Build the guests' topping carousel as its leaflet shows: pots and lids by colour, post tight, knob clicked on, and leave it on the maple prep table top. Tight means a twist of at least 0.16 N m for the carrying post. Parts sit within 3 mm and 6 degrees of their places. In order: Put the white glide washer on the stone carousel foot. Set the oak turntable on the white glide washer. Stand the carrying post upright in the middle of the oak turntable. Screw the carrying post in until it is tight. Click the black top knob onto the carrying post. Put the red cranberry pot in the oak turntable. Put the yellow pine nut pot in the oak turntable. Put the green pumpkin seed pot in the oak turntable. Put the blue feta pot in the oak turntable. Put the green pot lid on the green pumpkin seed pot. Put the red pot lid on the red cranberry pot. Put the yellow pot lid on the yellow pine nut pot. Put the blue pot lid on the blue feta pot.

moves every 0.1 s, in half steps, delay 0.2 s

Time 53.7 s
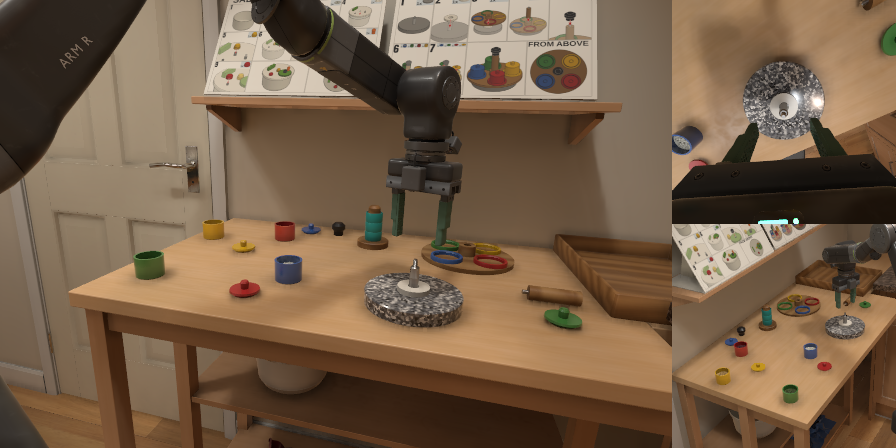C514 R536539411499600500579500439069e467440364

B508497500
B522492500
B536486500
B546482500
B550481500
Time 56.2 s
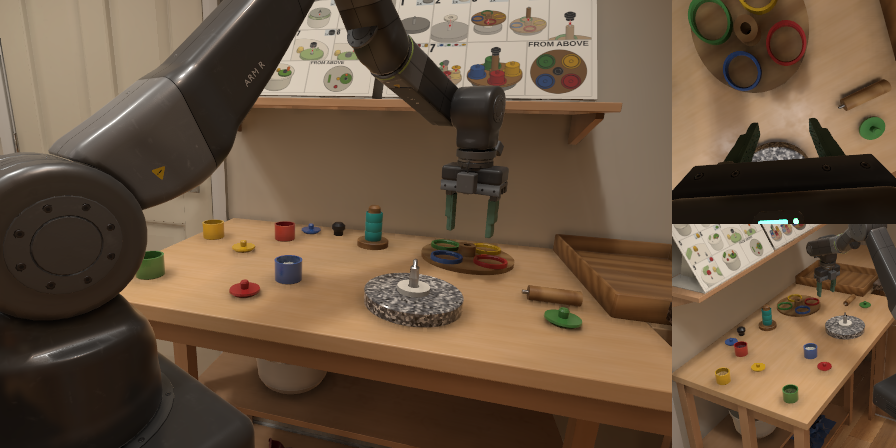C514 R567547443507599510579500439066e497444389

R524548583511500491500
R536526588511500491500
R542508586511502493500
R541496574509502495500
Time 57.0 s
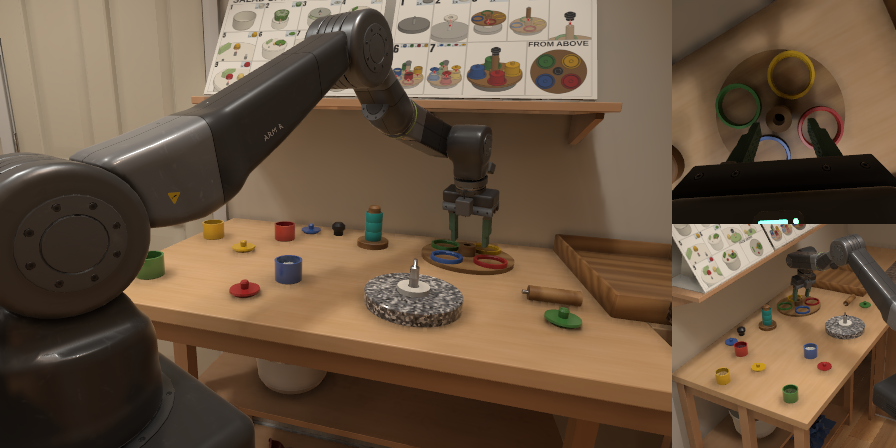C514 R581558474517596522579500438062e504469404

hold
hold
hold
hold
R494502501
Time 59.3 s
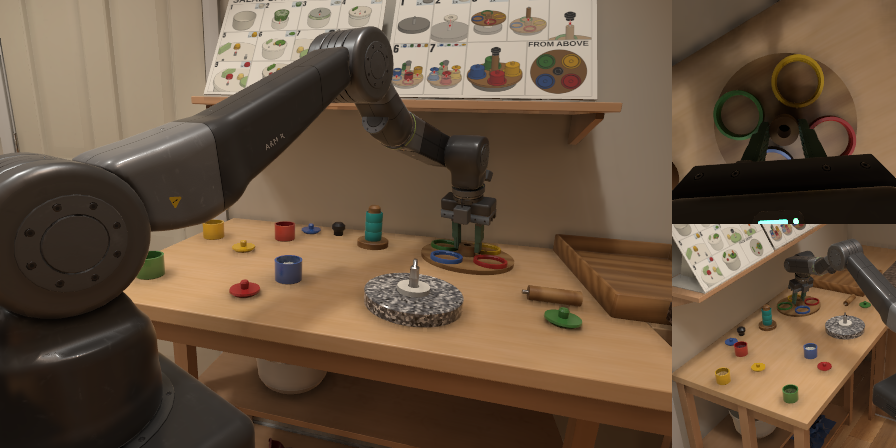C514 R580563476516596522579500439038e504472406

R470482457500474500500
R463480446500468500500
R461478442500466500500
R459476444500464500500
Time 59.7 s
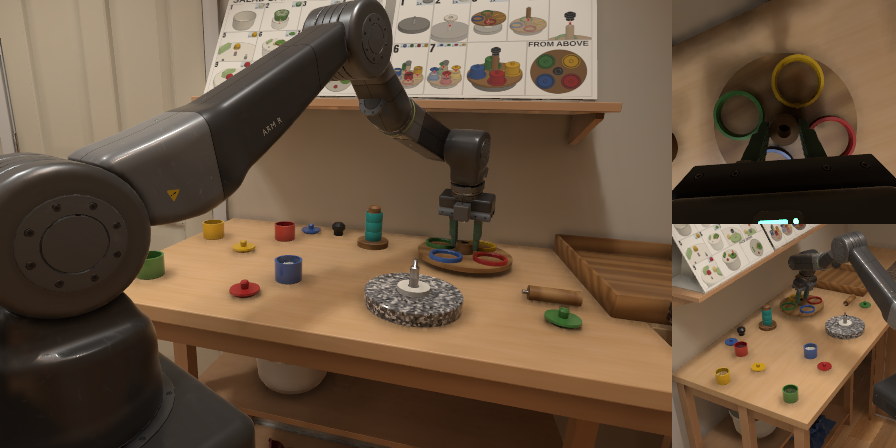C514 R574559468513596524589500454038e502461400

R459472446500464500500
R461466448500464500500
R462460452500464500500
R464454456500464500500
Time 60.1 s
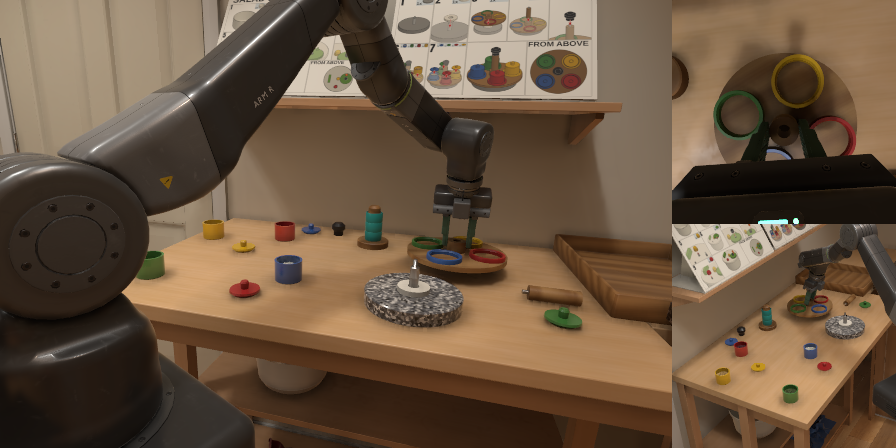C514 R565554456506596528598500480038e499448392

R464452458498464502500
R466450459498464500500
R466452459500464500500
R464456454500464500500
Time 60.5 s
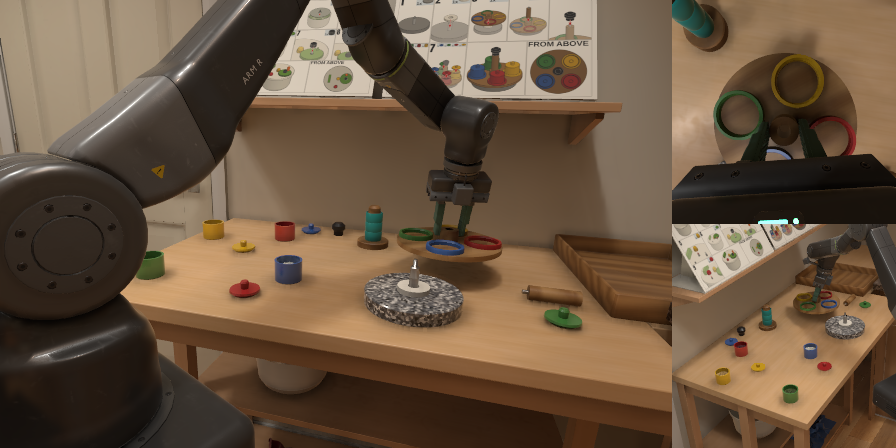C514 R557543446497596527599500511038e495438384

R463462450500464500500
R461472446500464500500
R461482444500464502500
R461492442500464502500
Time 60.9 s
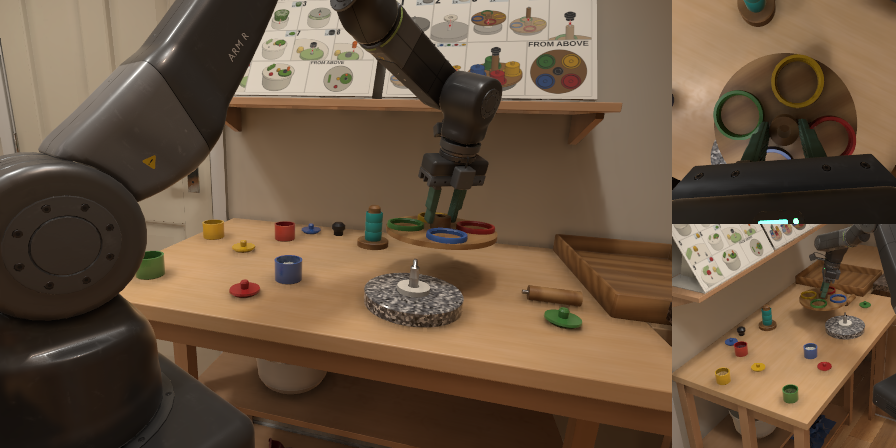C514 R550537436491596526594500535038e490430376

R463498442500464500500
R463502442500464500500
R463506442498464500500
R467510445498466500500
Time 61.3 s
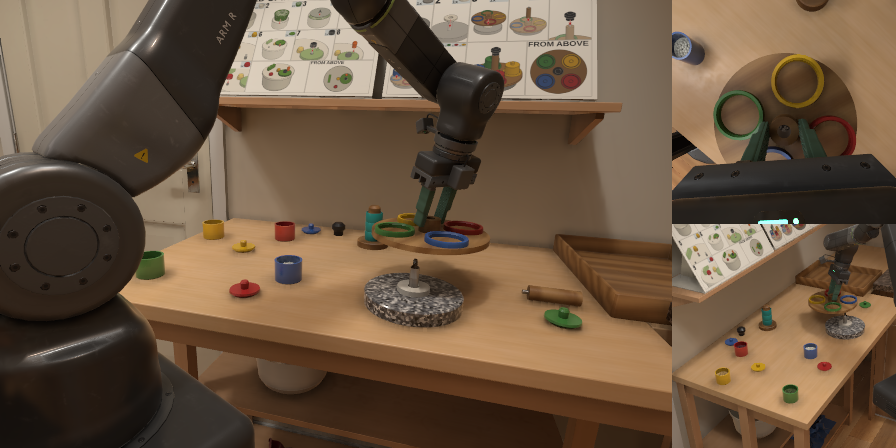C514 R542536424483596522580500559038e487426370

R469510449500470500500
R477508464500478500500
R486504477500486500500
R493502489
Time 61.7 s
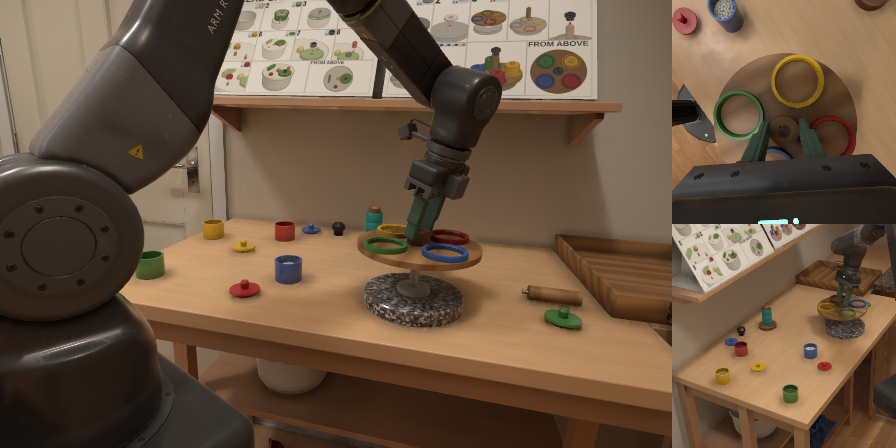C514 R535539413479596518564500577038e485423367

hold
hold
R498510498
R498524498500498500500
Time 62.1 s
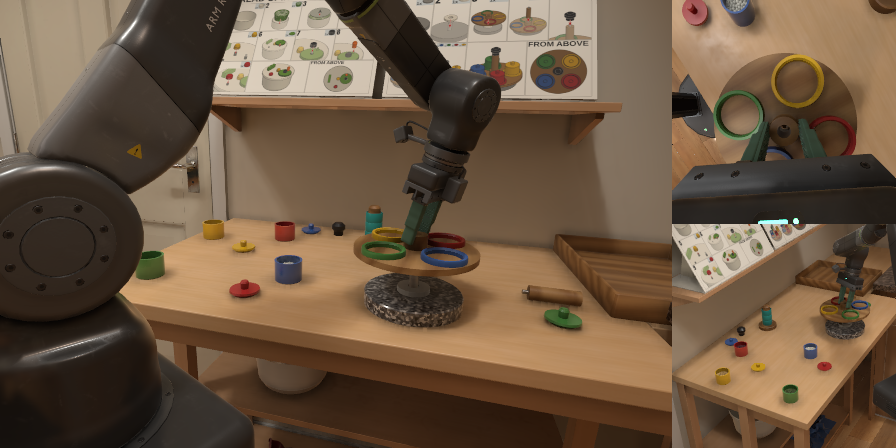C514 R535540412478596517563500578038e485423367

R498536500
R498538500
R498538498
R498538498
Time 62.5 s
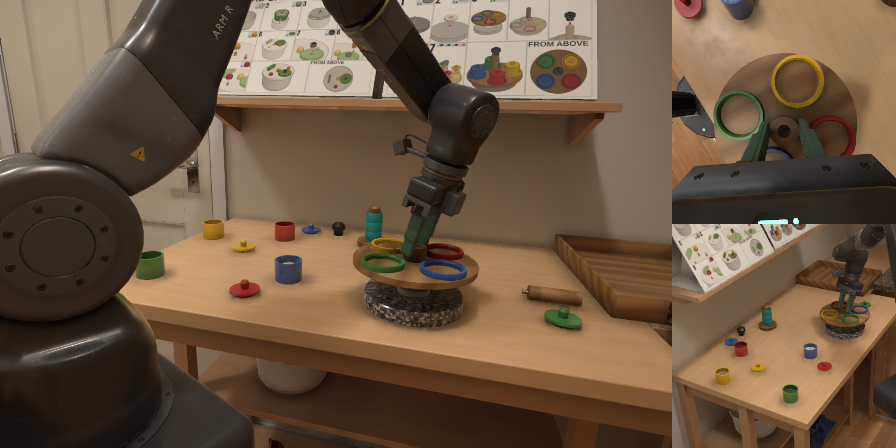C514 R535547412478596517562501578038e488426369

R498532500
R498528502
R496512502
hold
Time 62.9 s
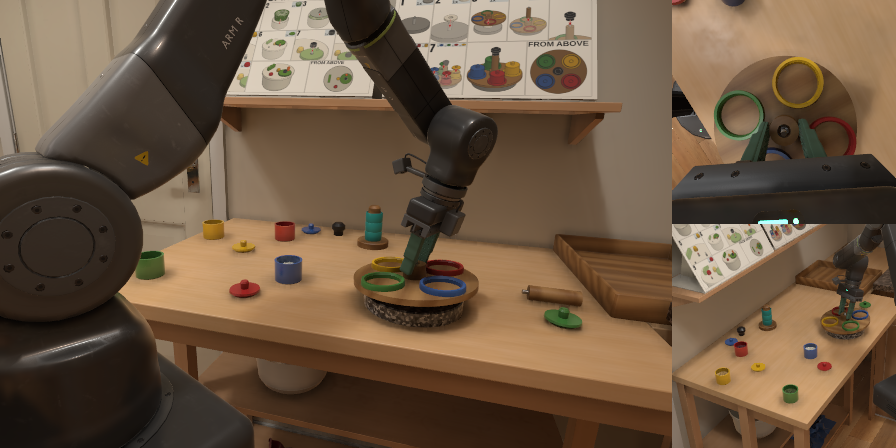C514 R535554412478596517562501578038e492429372

hold
R496500502500500500514
hold
hold
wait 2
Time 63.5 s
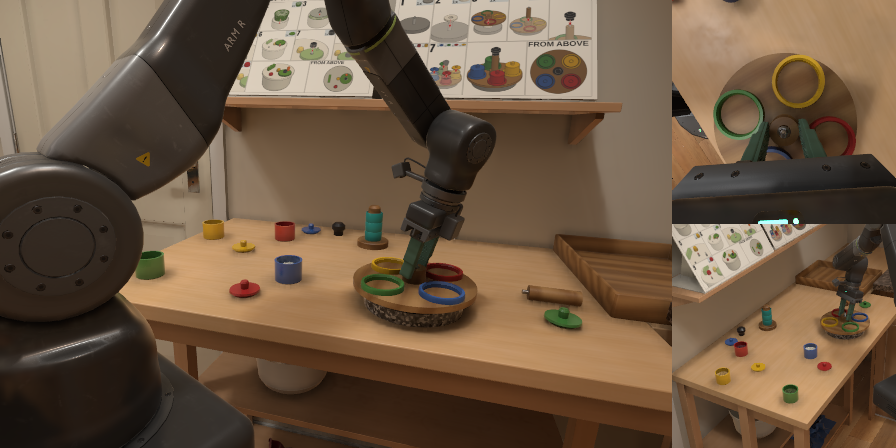C514 R535555412479596517562500578046e492429373

hold
hold
R498498498
R498498496
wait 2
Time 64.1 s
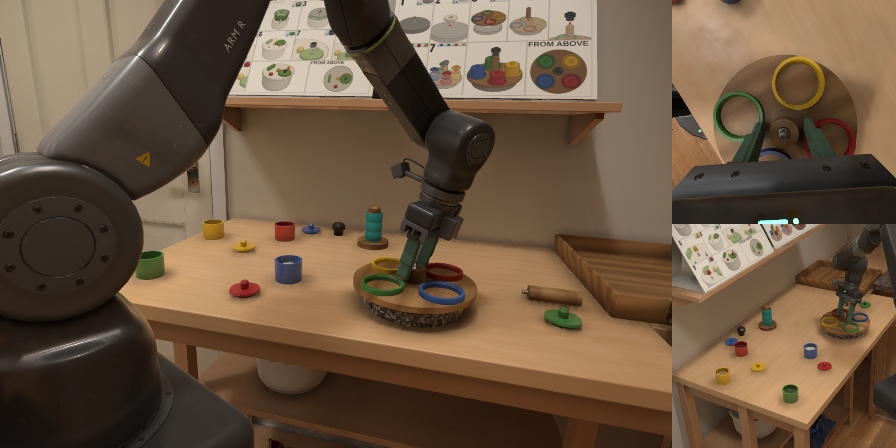C514 R535555412478596517562500578052e492429372

hold
R498484498
R500466498
R508452499495496491500
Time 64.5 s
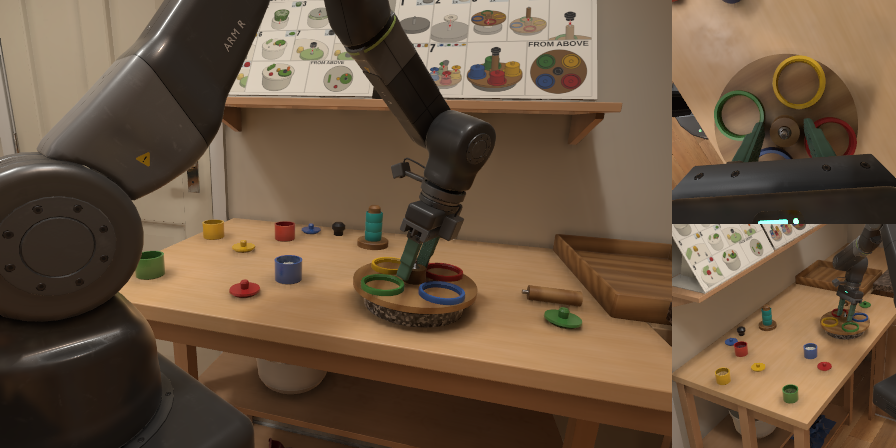C514 R535553412478596517562501578052e491429372

R522450500487492485500
R542468502484490478500
R566490504483488472500
R578504505481488470500
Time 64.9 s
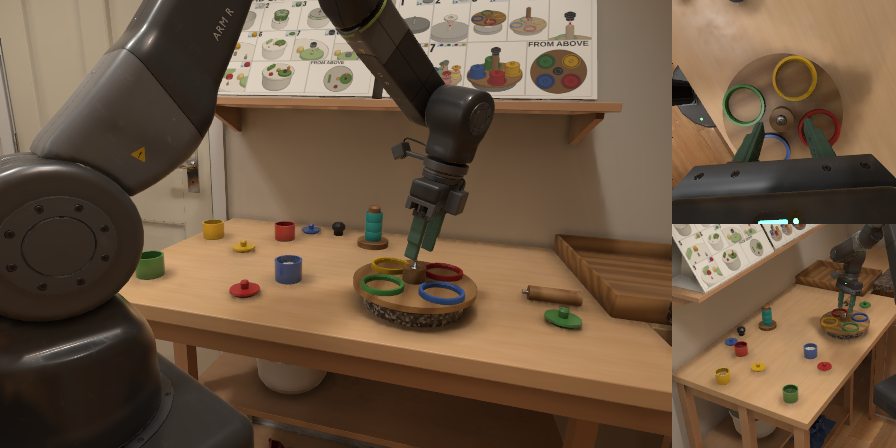C514 R540544412488599508558500581052e487426371

R580508508481488470497
R580508508481486468500
R582508508483486466500
R582508508483486466500
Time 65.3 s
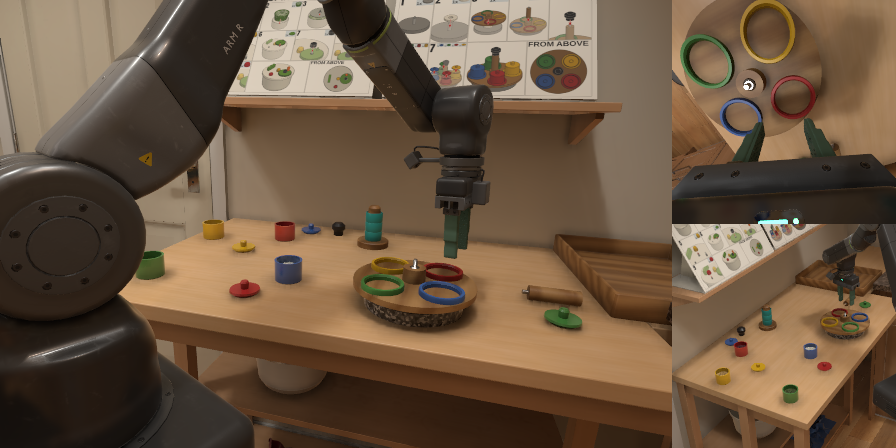C514 R558546413510599493550501586049e491431377

R582508508483486466500
R582508508485486466500
R582506508487486465500
R583506510487486465500
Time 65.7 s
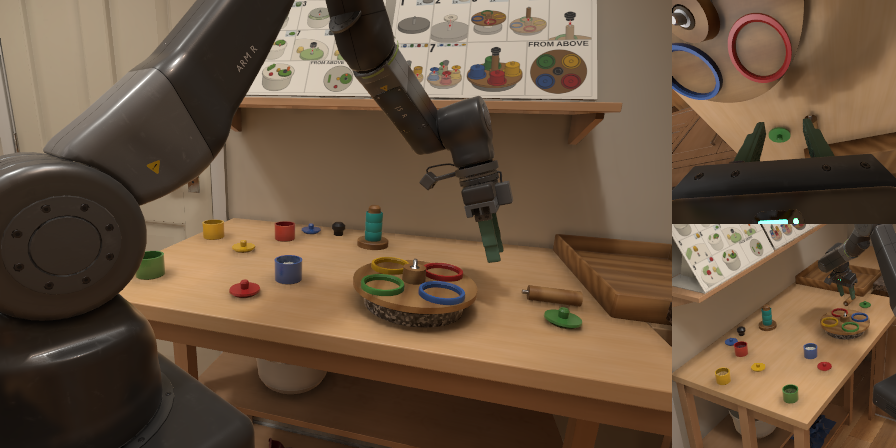C514 R576548415534593484541501591049e496438383

R579508510487486465500
R568520507489488467500
R550530505491488469500
R528532503494490477500
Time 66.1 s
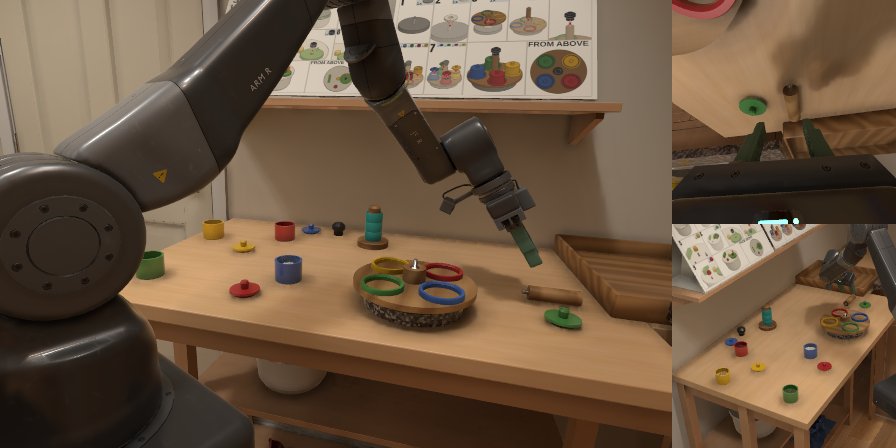C514 R593550417558579480532501595049e502446387

R510524501497494486500
R500512500
hold
R498500498500498498500
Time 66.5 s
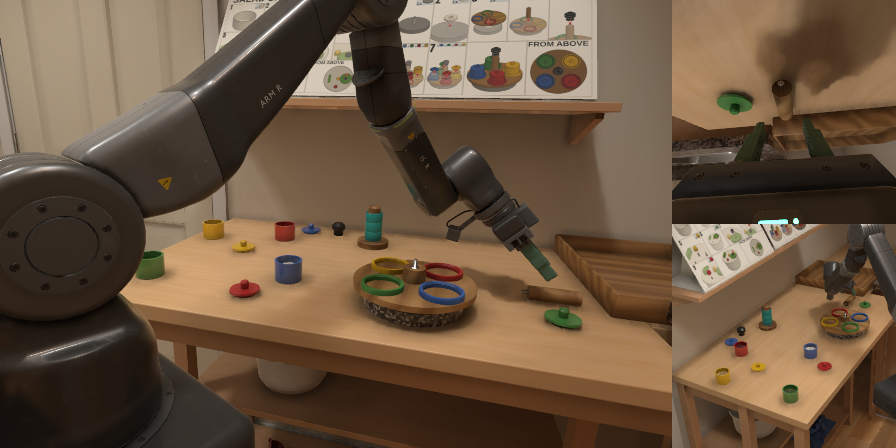C514 R597555418567571480528500596049e506451389

hold
hold
R500510500
R504524500
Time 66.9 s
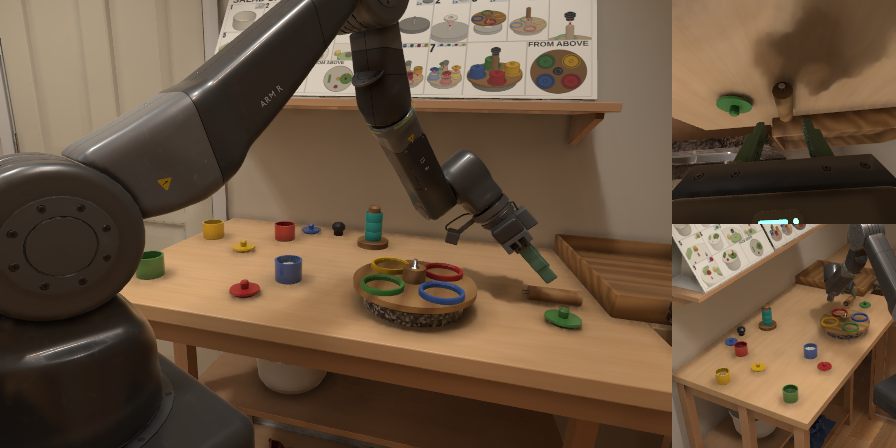C514 R597556418568571481527500596049e506451388

R504538500500498500500
R500544500
R496538500
R498522500
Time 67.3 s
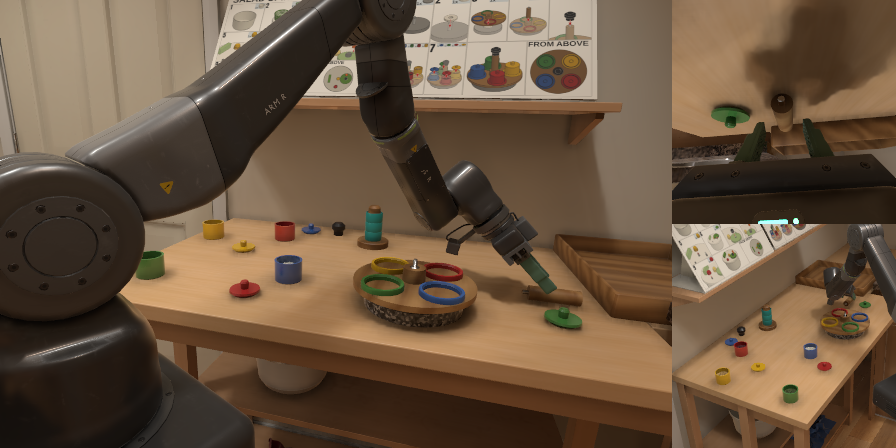C514 R598563418568571481526500596049e509456390

R498510500
hold
hold
R498498498500500500465
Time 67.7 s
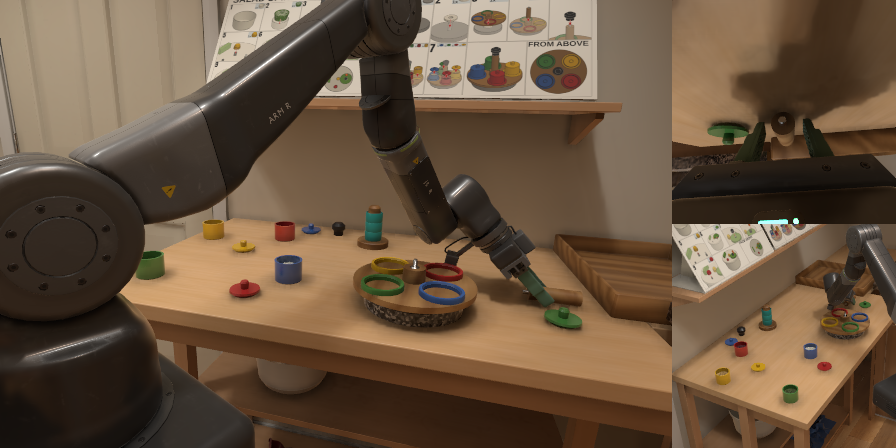C514 R598567418568571481526500596049e510458391

hold
hold
hold
hold
R498496500
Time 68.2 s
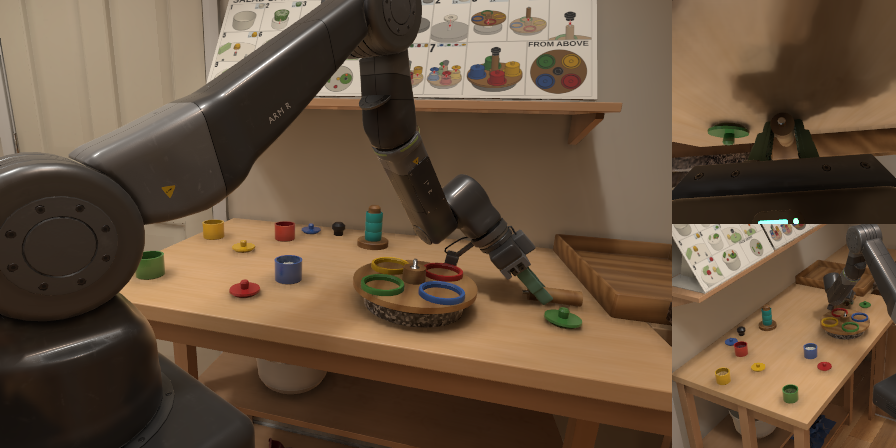C514 R598567418568571481526500596026e510458391

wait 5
R498498500
hold
hold
R498486500502500502500
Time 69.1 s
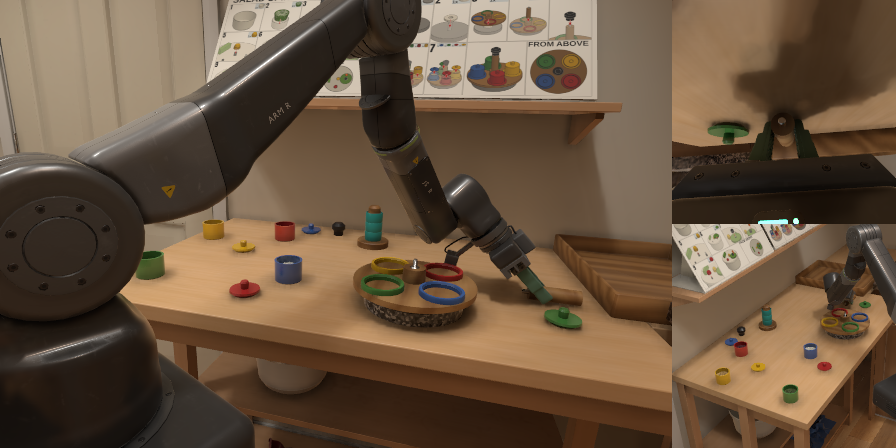C514 R598567418568571481526500596026e510458391

R496472500503500508500
R494456499504498518500
R490450499505498529500
R484446500509498533500
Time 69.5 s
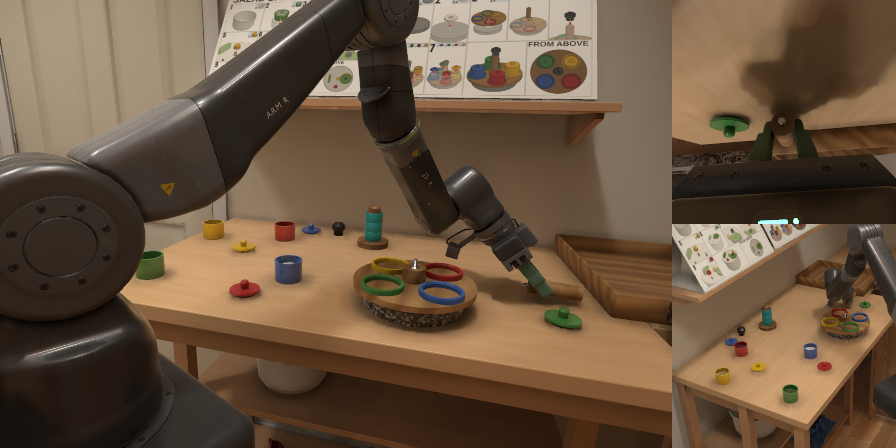C514 R597562418563576483526500597026e508454389

R478446500509498535500
R470448497508498537500
R460454496508496537500
R448464495506496537500
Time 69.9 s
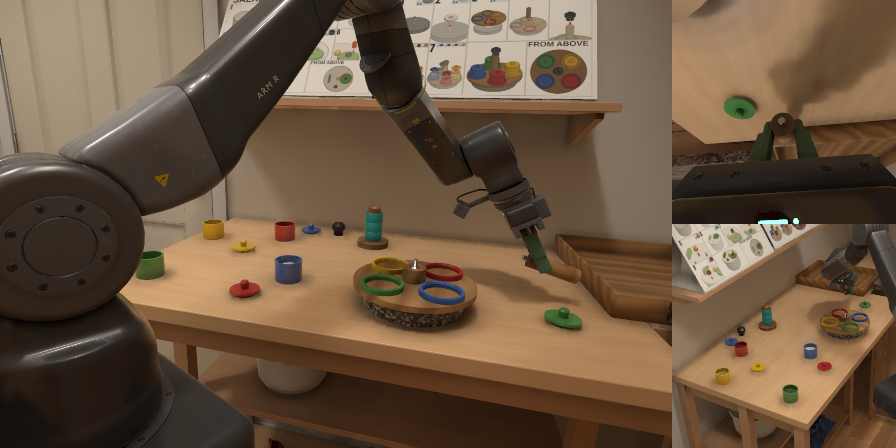C514 R593550418541590490524500597026e504446384

R440472492506498537500
R436476492506498537500
R435478490506498537500
R433478489506498537500
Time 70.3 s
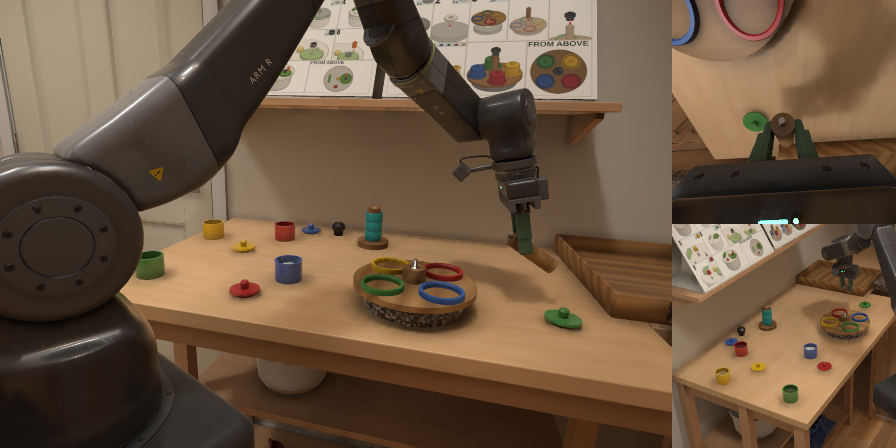C514 R581544418516599497521500598026e502440380

R433478488506498537500
R433478488506498537500
R435478488506498537500
R435476488505496537500
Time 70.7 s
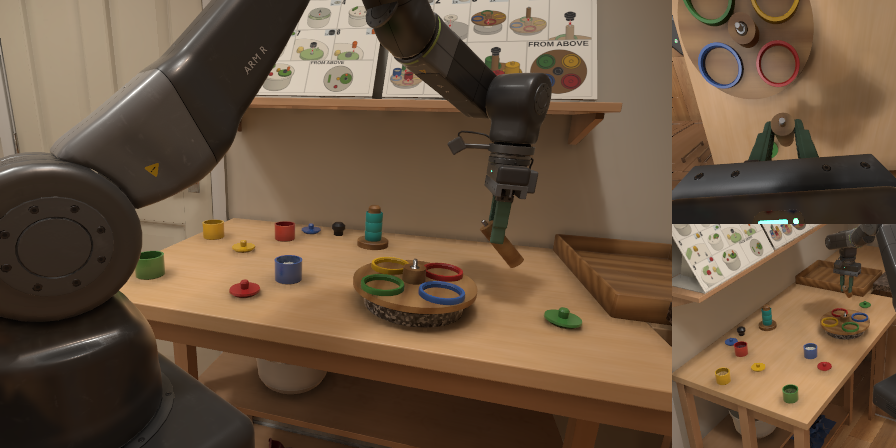C514 R565538416486599503519500598026e501437376

R435476488505496537500
R435476488504498539500
R435476486504498539500
R433476486505498537500
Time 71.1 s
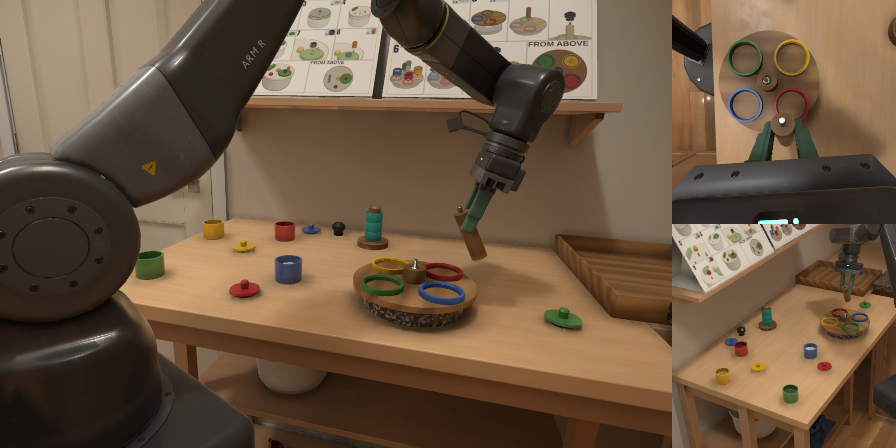C514 R553534414463592507517500599026e501436373

R435476488505498537500
R439484488503498534500
R449494487501498530500
R467504491502498524500
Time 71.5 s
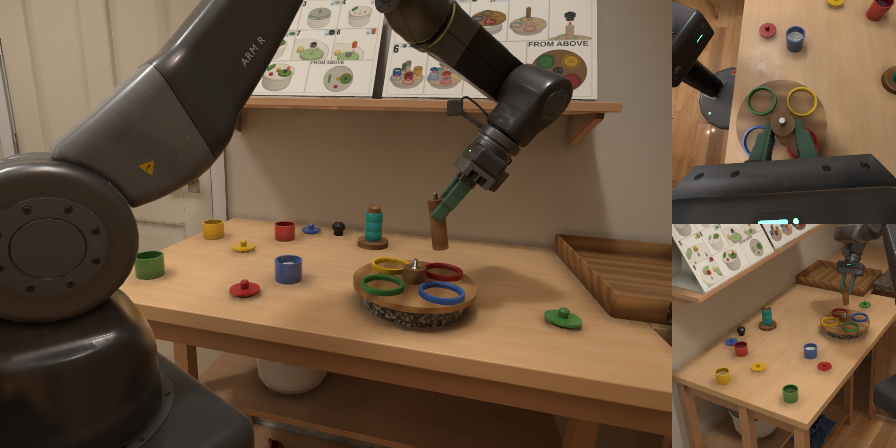C514 R539529412440579510515499599026e502435371

R482512494500498516500
R492510497499500508500
hold
hold
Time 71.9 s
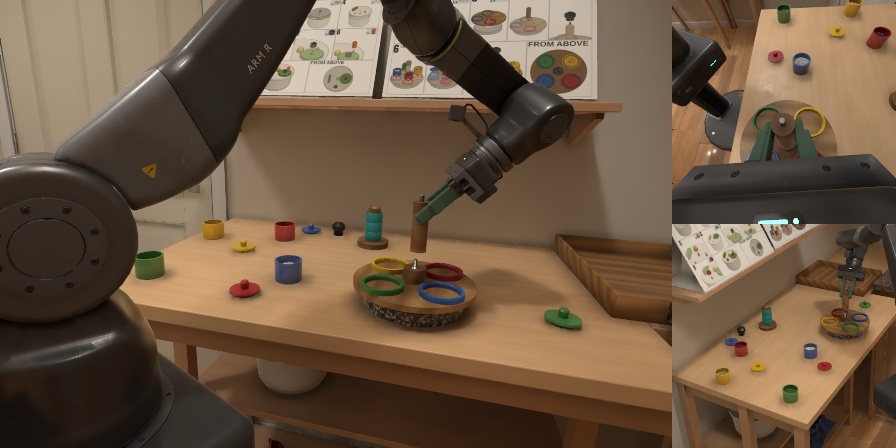C514 R535531411430571510514500599026e505438372

hold
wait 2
R500504498502500504500
R502510498503500508500
R502516498503500508500
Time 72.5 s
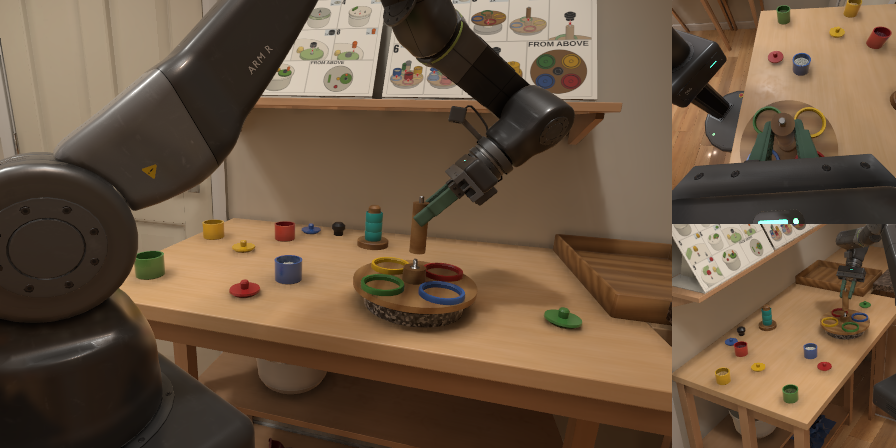C514 R535531411429570510514500599026e506439372

R500520500
R498520500
R498514500
R498508500
